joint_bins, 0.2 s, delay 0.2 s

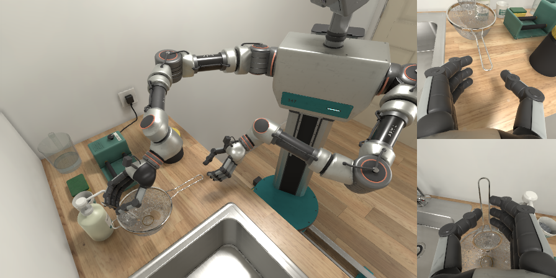R joints 100 52 -104 85 -149 46 -18, 810 -420 189, 91 -21 -37, -20 -98 8, 12, tips 0 -17 144, 23 14 146, 0 13 146, -23 12 146. L joints 68 -6 -82 96 -164 67 -29, 507 -279 90, 66 -59 -47, -67 -74 0, 50, tips 0 35 145, 23 -33 147, 0 -33 147, -23 -33 147. Torso joints 719. Base. Camera 996 -1 769, -63 -36 -68, -45 89 -5

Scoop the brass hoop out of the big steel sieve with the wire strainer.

126 129 128 130 125 129 131 0 128 128 128 128 128 128 128 128 128 128 128 128 128 126 128 123 128 124 127 102 128 128 128 128 128 128 128 128 128 128 128 128 128 128 128 128
